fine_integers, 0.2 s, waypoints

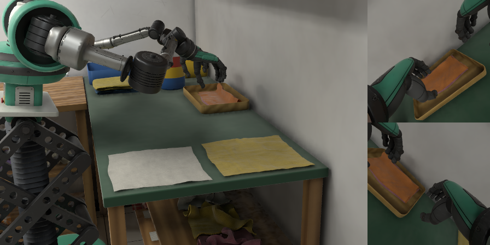R 620 -48 129, 22 2 -98, 97 10 22, 50, tips 14 14 125, 21 79 125, 4 79 126, -13 79 121, -27 82 109. L 639 123 131, 22 -7 -97, -93 29 -23, 50, tips 15 -14 124, 21 -79 125, 4 -79 126, -13 -80 122, -28 -81 109. Base. Camera -88 -1597 533, 34 89 -31, 93 -37 -4
62020,-4786,12851,19934,22184,2401,4984,1442,1424,12452,2093,7919,12527,404,7896,12563,-1250,7948,12143,-2714,8156,10939,63924,12258,13073,-17670,24162,-2803,4982,1461,-1410,12436,2098,-7884,12543,375,-7900,12565,-1284,-8006,12194,-2780,-8143,10913,0,0,0

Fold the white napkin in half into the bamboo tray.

59343,-8125,12711,19885,22496,2287,4982,1453,1401,12452,2087,7883,12530,408,7902,12560,-1247,7967,12146,-2702,8154,10940,60720,9145,13061,-18155,23949,-2596,5009,1475,-1386,12436,2096,-7903,12545,379,-7906,12561,-1281,-8025,12196,-2773,-8161,10911,4,6,1
